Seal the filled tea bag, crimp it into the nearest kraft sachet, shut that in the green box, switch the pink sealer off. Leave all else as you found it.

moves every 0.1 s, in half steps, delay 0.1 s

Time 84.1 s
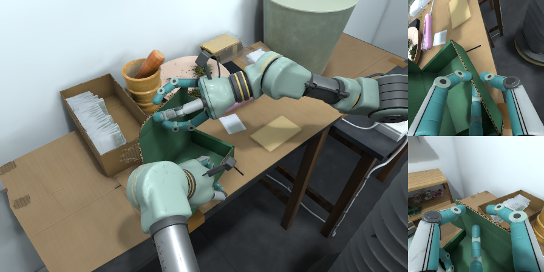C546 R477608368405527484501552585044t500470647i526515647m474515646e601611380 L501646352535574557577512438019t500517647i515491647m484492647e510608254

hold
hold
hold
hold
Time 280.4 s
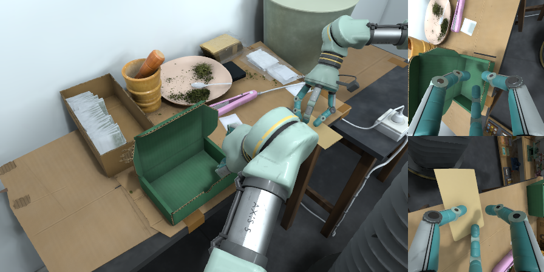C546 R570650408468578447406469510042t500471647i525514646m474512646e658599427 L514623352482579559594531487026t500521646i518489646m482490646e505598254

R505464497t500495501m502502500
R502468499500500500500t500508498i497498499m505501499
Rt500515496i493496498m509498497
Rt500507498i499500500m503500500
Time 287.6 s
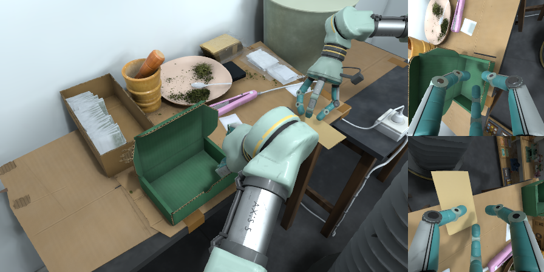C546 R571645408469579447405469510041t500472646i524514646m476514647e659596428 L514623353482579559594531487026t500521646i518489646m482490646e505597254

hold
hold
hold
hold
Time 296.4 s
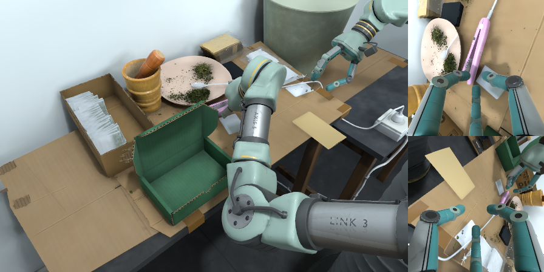C546 R582634432436567461427463557047t500468646i527516646m473516647e684593428 L518641412482579559594531488026t500521646i518489646m482490646e520613310

hold
hold
hold
hold
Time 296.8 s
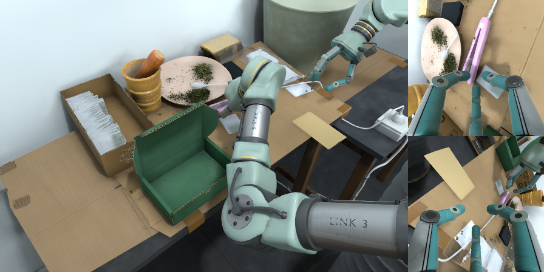C546 R581635432436567461427463557047t500468646i527516646m473516647e684593428 L518641412482579559594531488026t500521646i518489646m482490646e520613310

hold
hold
hold
hold
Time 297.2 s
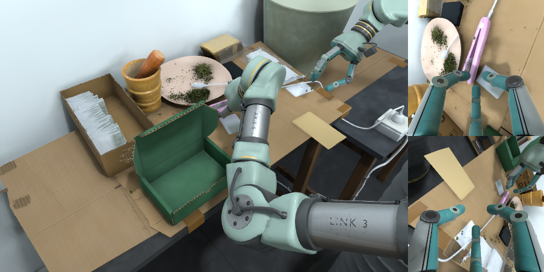C546 R581635432436567461427463557047t500468646i527516646m473516647e684593428 L518641412482579559594531488026t500521646i518489646m482490646e520613310

hold
hold
hold
hold
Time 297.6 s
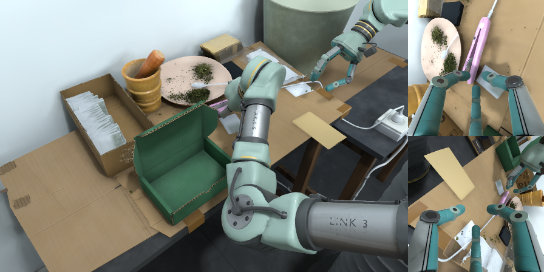C546 R581635432436567461427463557047t500468646i527516646m473516647e684593428 L518641412482579559594531488026t500521646i518489646m482490646e520613310

hold
hold
hold
hold
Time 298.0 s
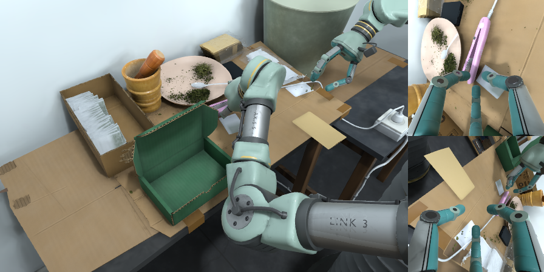C546 R581635432436567461427463557047t500468646i527516646m473516647e684593428 L518641412482579559594531488026t500521646i518489646m482490646e520613310

hold
hold
hold
hold
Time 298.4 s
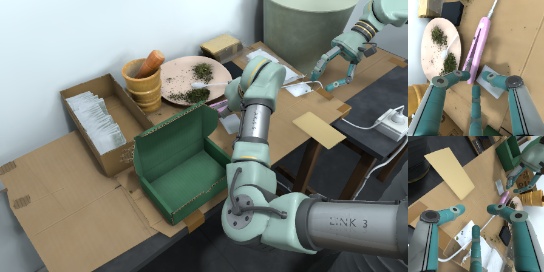C546 R581635432436567461427463557047t500468646i527516646m473516647e684593428 L518641412482579559594531488026t500521646i518489646m482490646e520613310

hold
hold
hold
hold
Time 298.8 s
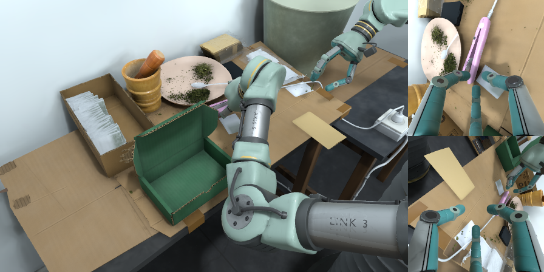C546 R581635432436567461427463557047t500468646i527516646m473516647e684593428 L518641412482579559594531488026t500521646i518489646m482490646e520613310

hold
hold
hold
hold
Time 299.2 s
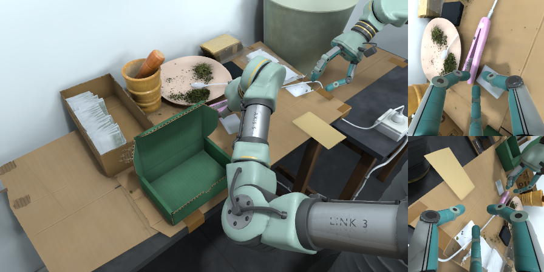C546 R581635432436567461427463557047t500468646i527516646m473516647e684593428 L518641412482579559594531488026t500521646i518489646m482490646e520613310

hold
hold
hold
hold
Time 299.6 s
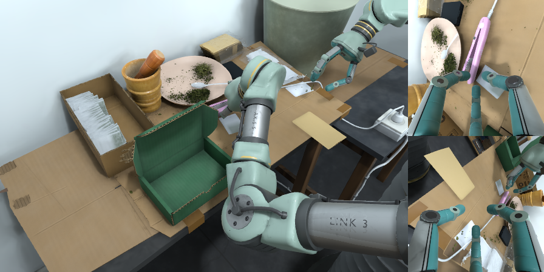C546 R581635432436567461427463557047t500468646i527516646m473516647e684593428 L518641412482579559594531488026t500521646i518489646m482490646e520613310

hold
hold
hold
L499506498
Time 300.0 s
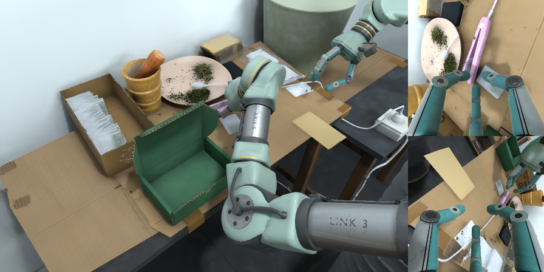C546 R581635432436567461427463557047t500468646i527516646m473516647e684593428 L518641412482579559594531488026t500521646i518489646m482490646e520613310

L499516498
L497526495
L497532495
L497536495500502500500
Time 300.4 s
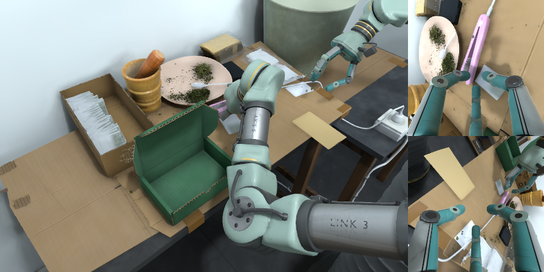C546 R581635432436567461427463557047t500468646i527516646m473516647e684593428 L517644412482579559594531488026t500521646i518489646m482490646e521614310

L497534497
L499530498
L499524498
L499514498
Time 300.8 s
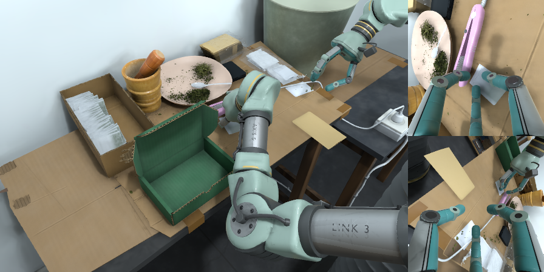C546 R581635432436567461427463557047t500468646i527516646m473516647e684593428 L517651412482579559594531487026t500521646i518489646m482490646e522617308

L500508494
L504508487t500502501m499500500
L511506478500498500500
L518506466500496500500t500504502m498500501
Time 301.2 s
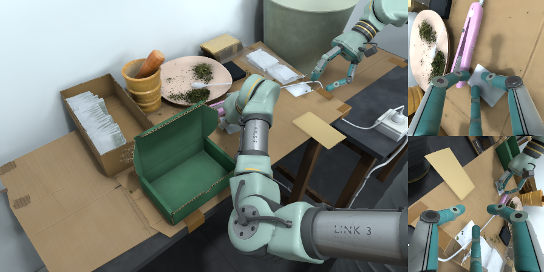C546 R582635432436567461427463557047t500468646i527516646m473516647e684593428 L517652412482579559594531487024t500518645i518489646m483489646e523617308

L526504455t500505503
L531504451498496501500t500506503m496501501
L533506451498494499500t500507503
L533506451498494499500t500508503m496501501
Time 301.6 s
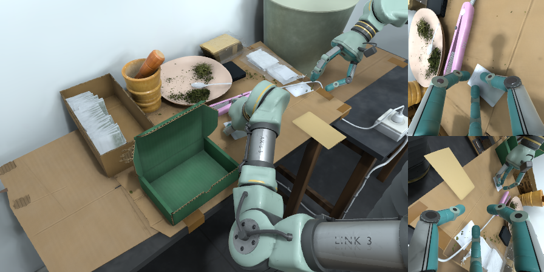C546 R581634432436567461427463557047t500468646i527516646m473516647e684593428 L521652406481578559594531490023t500517646i518489646m483489646e523620302

L531506451498494499500t500508503
L532506449t500509503m496501501e505516470
L534506449498494499500t500509503e504516472
R488498497 L534508449t500510503m496501501
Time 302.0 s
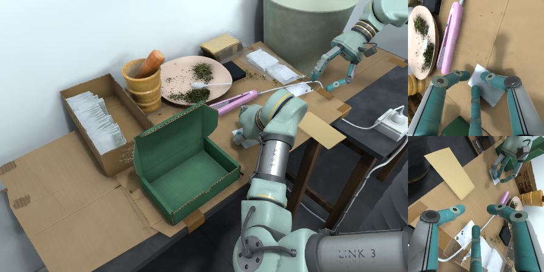C546 R581635432436567461427463557047t500468646i527516646m473516647e684593428 L526651398479578559595531493024t500518646i518489646m483489646e524624297

R473498498 L533508451498494499500
R448502499499500502500 L533508451t500510503
R423506498 L534508449498494499500
R401510498499500504500 L534508449t500510503
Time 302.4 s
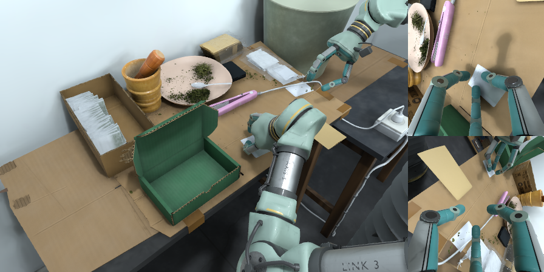C546 R577635432436566461427463557047t500468646i527516646m473516647e680594429 L532651390477578558595531496025t500520646i518489646m482490646e526627292

R385508500 L533508451496494499500
R379510500499502504500 L529508457
R377510499499502504500 L523508463t500510503
R377510499499502504500 L516508475498498499500
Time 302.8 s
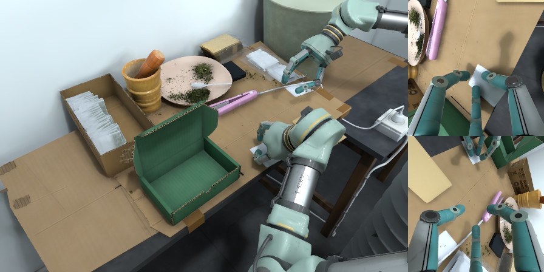C546 R558637432435564460427462557047t500468646i527516646m473516647e660597428 L537651382475578557595531499026t500520646i518489646m482490646e529630287

R379508500499500504500
R387508500499500504500 L504498493
R400508500 L504486493498500501500t500511503i501500500m496500501
R426504497501502502500 L508472486503500503500
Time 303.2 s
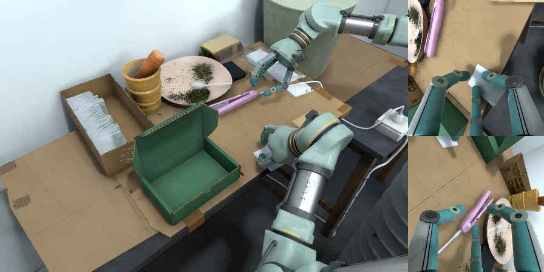C546 R536639432434562459428461558047t500468646i527516646m473516647e636597422 L539651380475578557595531500026t500521647i518489646m481490647e530631286

R453500497501502502500 L516464475510498507500t500508501i502499500m499498500e501502488
R480498498 L526478455519494512500t500498499m501498499e514514452
L537498438529490515500t500495498i503498500m500498499e528524419
L541516431533488516500t500494498e537526396
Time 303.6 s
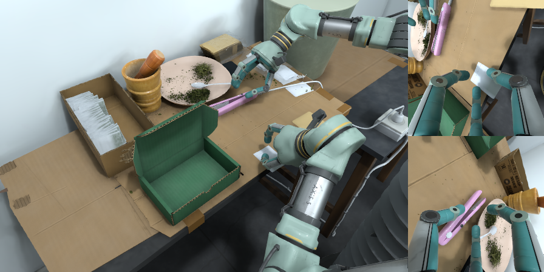C546 R525640432433561459429461558047t500468646i527516646m473516647e622593416 L541647376471574560594534503036t500531649i520489646m479489647e530632283

L541524433533490516500t500499499i504498500m497498500e535518396
L531536451523494513500
L520544468516496509500t500503500i503498500m497498500
L508544486
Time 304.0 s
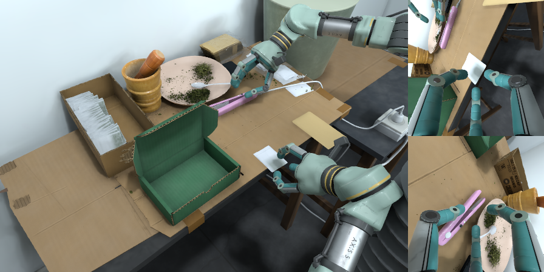C546 R525640432432561459429460558047t500468646i527516646m473516647e621593416 L547651365461559571590540516038t500527647i523487646m477487646e537636265

R502498499 L504536493
L501520496
hold
hold
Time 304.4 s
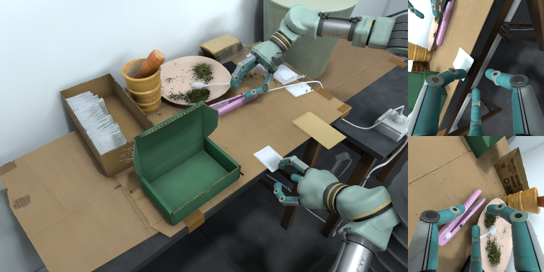C546 R524641433432561459429461558047t500468646i527516646m473516647e621593416 L548658363459556572589542518042t500529647i525485646m475486646e539636260

hold
hold
hold
R505496497 L502498501
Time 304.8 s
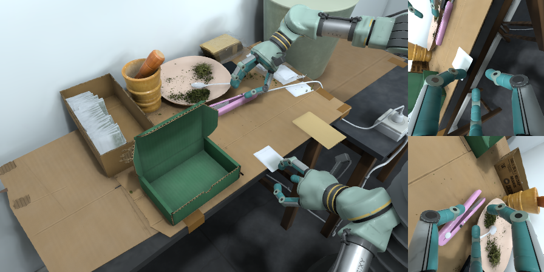C546 R524640432432561459429460558047t500468646i527516646m473516647e621593416 L548658363459556572589542518042t500529647i525485646m475486646e539636260

R507496498 L503498503
hold
hold
hold
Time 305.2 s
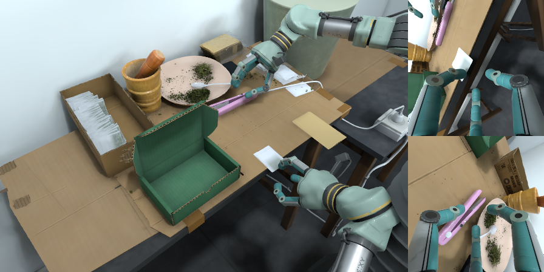C546 R525640433432561459429460558047t500468646i527516646m473516647e622593416 L548658363459556572589542518042t500529647i525485646m475486646e539636260

hold
hold
hold
hold
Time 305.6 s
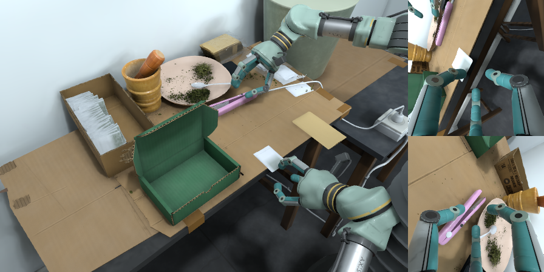C546 R525640433432561459429460558047t500468646i527516646m473516647e622593416 L548658363459556572589542518042t500529647i525485646m475486646e539636260

hold
hold
hold
hold
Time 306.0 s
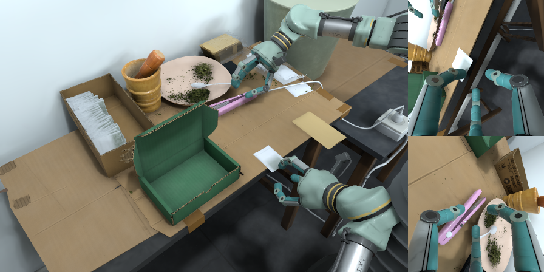C546 R525640433432561459429460558047t500468646i527516646m473516647e622593416 L548658363459556572589542518042t500529647i525485646m475486646e539636260

hold
hold
hold
hold
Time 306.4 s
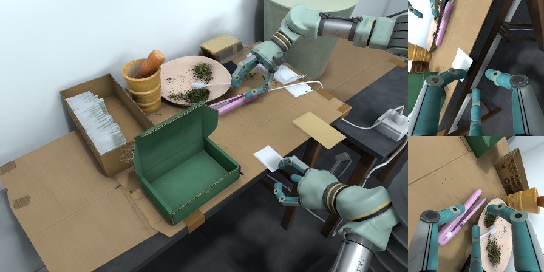C546 R525640433432561459429460558047t500468646i527516646m473516647e622593416 L548658363459556572589542518042t500529647i525485646m475486646e539636260

hold
hold
hold
hold
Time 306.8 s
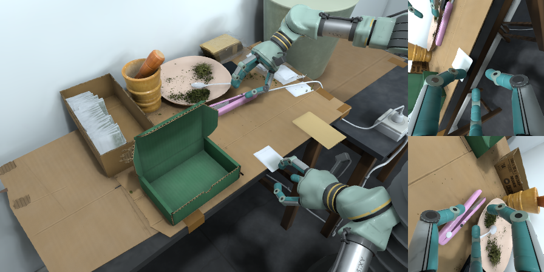C546 R525640433432561459429460558047t500468646i527516646m473516647e622593416 L548658363459556572589542518042t500529647i525485646m475486646e539636260

hold
hold
hold
hold
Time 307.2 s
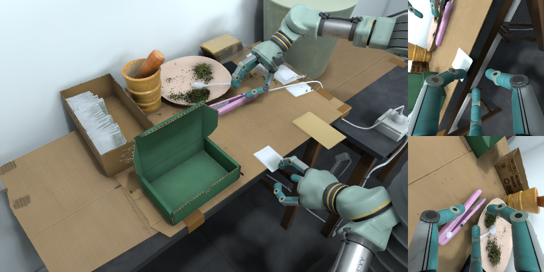C546 R525640433432561459429460558047t500468646i527516646m473516647e622593416 L548658363459556572589542518042t500529647i525485646m475486646e539636260

hold
hold
hold
hold
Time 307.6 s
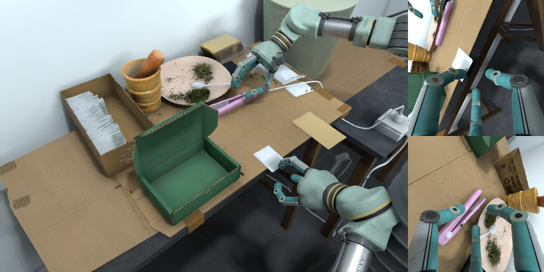C546 R525640433432561459429460558047t500468646i527516646m473516647e622593416 L548658363459556572589542518042t500529647i525485646m475486646e539636260

hold
hold
hold
hold
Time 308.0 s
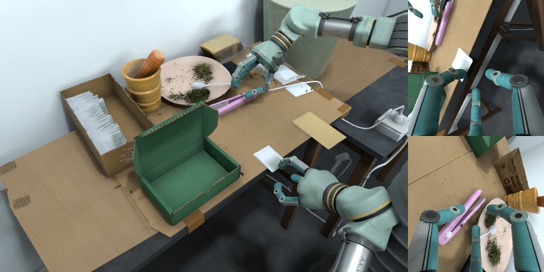C546 R525640433432561459429460558047t500468646i527516646m473516647e622593416 L548658363459556572589542518042t500529647i525485646m475486646e539636260

hold
hold
hold
hold
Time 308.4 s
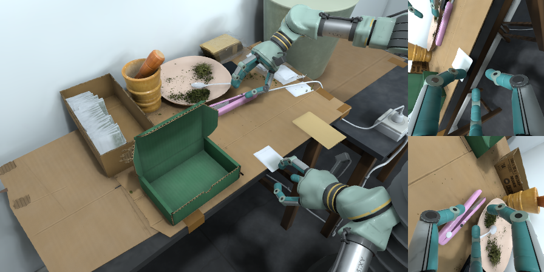C546 R525640433432561459429460558047t500468646i527516646m473516647e622593416 L548658363459556572589542518042t500529647i525485646m475486646e539636260

hold
hold
hold
hold
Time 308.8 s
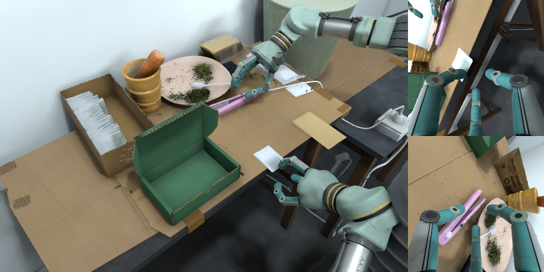C546 R525640433432561459429460558047t500468646i527516646m473516647e622593416 L548658363459556572589542518042t500529647i525485646m475486646e539636260

hold
hold
hold
hold
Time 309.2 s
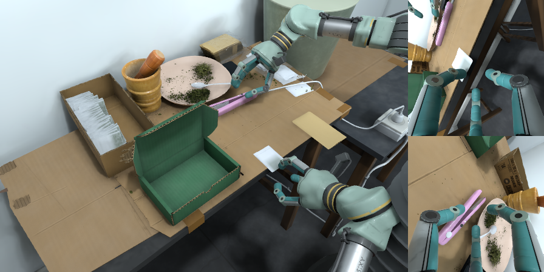C546 R525640433432561459429460558047t500468646i527516646m473516647e622593416 L548658363459556572589542518042t500529647i525485646m475486646e539636260

hold
hold
hold
hold
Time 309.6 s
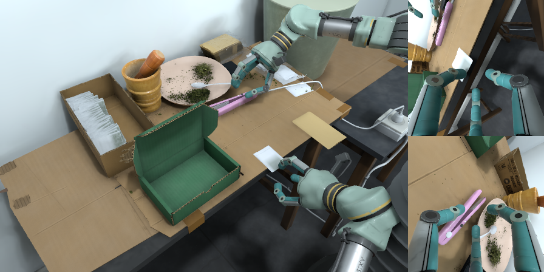C546 R525640433432561459429460558047t500468646i527516646m473516647e622593416 L548658363459556572589542518042t500529647i525485646m475486646e539636260

hold
hold
hold
hold
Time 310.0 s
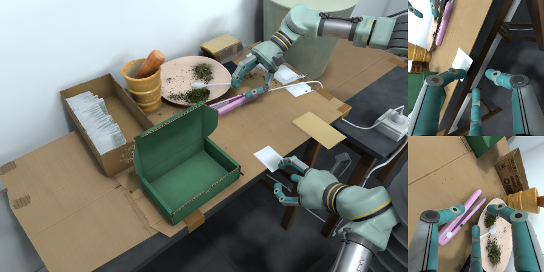C546 R525640433432561459429460558047t500468646i527516646m473516647e622593416 L548658363459556572589542518042t500529647i525485646m475486646e539636260

hold
hold
hold
hold
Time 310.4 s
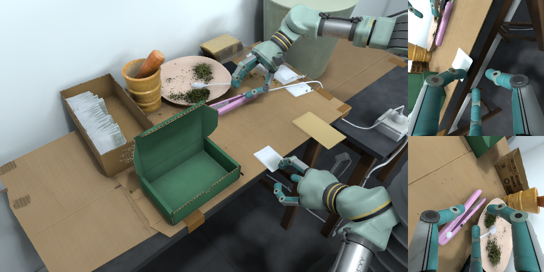C546 R525640433432561459429460558047t500468646i527516646m473516647e622593416 L548658363459556572589542518042t500529647i525485646m475486646e539636260

hold
hold
hold
hold
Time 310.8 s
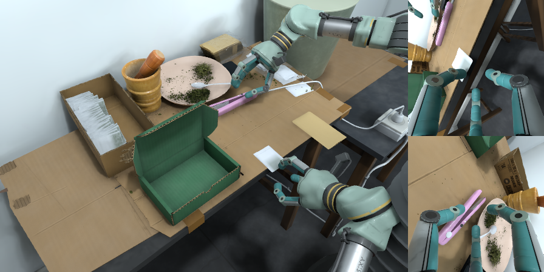C546 R525640433432561459429460558047t500468646i527516646m473516647e622593416 L548658363459556572589542518042t500529647i525485646m475486646e539636260

hold
hold
hold
hold
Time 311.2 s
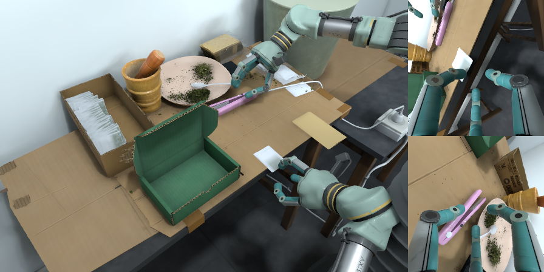C546 R525640433432561459429460558047t500468646i527516646m473516647e622593416 L548658363459556572589542518042t500529647i525485646m475486646e539636260

hold
hold
hold
hold
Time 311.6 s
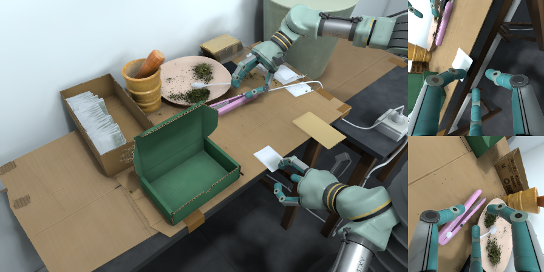C546 R525640433432561459429460558047t500468646i527516646m473516647e622593416 L548658363459556572589542518042t500529647i525485646m475486646e539636260

hold
hold
hold
hold
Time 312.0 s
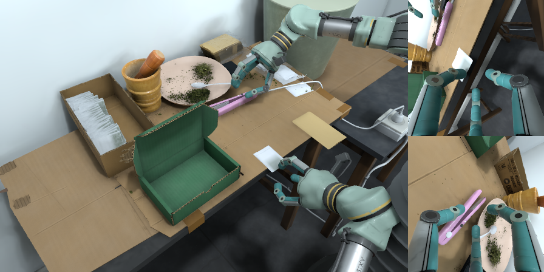C546 R525640433432561459429460558047t500468646i527516646m473516647e622593416 L548658363459556572589542518042t500529647i525485646m475486646e539636260

hold
hold
hold
hold
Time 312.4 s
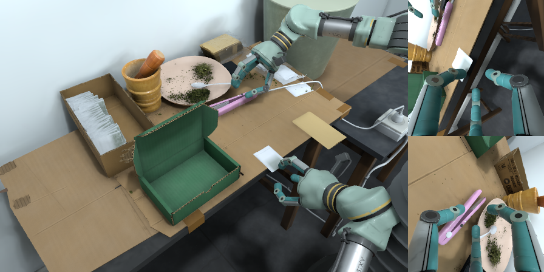C546 R525640433432561459429460558047t500468646i527516646m473516647e622593416 L548658363459556572589542518042t500529647i525485646m475486646e539636260

hold
hold
hold
hold
